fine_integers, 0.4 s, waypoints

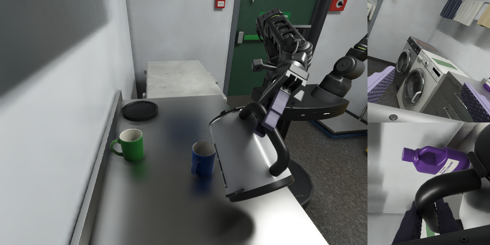R 681 -626 287, 70 -63 -34, -52 -11 -85, 23. L 522 212 183, 86 -50 -7, -46 -84 28, 110. Camera 998 -845 513, -83 13 -53, 15 99 1
68068,-62650,28660,-14386,19266,-16458,2291,52176,21215,18300,19611,-2355,16900,11000

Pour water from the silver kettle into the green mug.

68517,-66371,27444,-13913,19028,-16376,0,52145,21246,18321,19586,-2346,16916,11000
